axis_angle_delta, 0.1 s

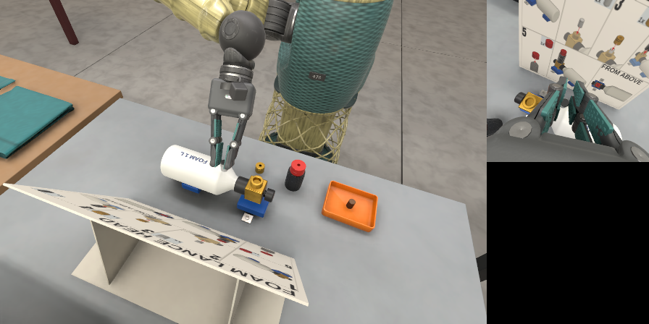R 797 -121 174, 65 9 -75, 14 -99 0, 15. Camera 1109 20 563, -62 -20 -76, -34 94 4

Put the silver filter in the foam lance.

position: -1.3 4.8 -0.2; rotation: 0.01 0.00 1.00 3.5; gripper: 0.1
